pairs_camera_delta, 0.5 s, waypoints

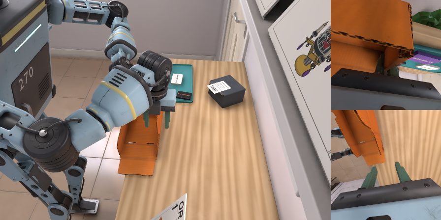R -26 41 861, 1 73 68, 100 6 -8, 51. L -39 -43 1193, 66 59 46, 8 -67 74, 9. Base. Camera 811, 0 -74 -67

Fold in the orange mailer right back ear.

R: position x=+21 y=+68 z=+35 rotation rx=+28.1 ry=-1.1 rz=+5.2 grip=-51 | L: position x=+0 y=+3 z=+3 rotation rx=+0.0 ry=+0.3 rz=-0.2 grip=-9 | base forward=+0 left=+0 turn_left=+0.0
